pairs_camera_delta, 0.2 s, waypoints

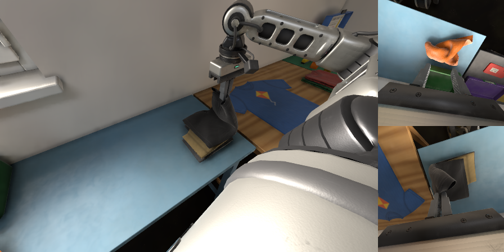R 119 -102 479, 4 68 73, -84 42 -35, 5. L -476 196 152, -6 64 77, -79 44 -43, 50. Base. Head -43 46. Camera 1237, 0 -70 -72

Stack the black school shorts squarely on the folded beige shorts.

R: position x=-9 y=+7 z=-2 rotation rx=+0.5 ry=+0.3 rz=-1.1 grip=-5 | base forward=+0 left=+0 turn_left=+0.0
